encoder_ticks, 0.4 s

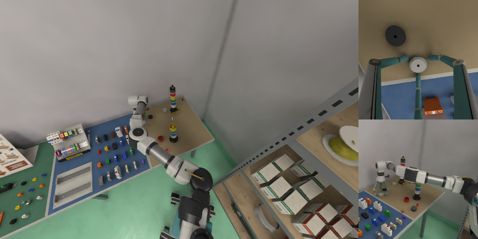R joints 106 12 104 60 77 80 18, 647 -618 12, 0 0 -100, -3 100 0, 65, tips 0 -39 199, 34 19 199, -34 20 199. Torso joints 234. Base. Head -74 53. Camera 132 -81 948, 16 -57 -80, -96 -28 0
3251,2190,3226,2730,2919,2963,2251,65,0,-39,199,34,19,199,-34,20,199,234,0,0,2048,1209,2650

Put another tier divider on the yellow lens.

3251,2188,3226,2733,2920,2960,2250,49,0,-29,199,25,14,199,-25,15,199,234,0,0,2048,1209,2650
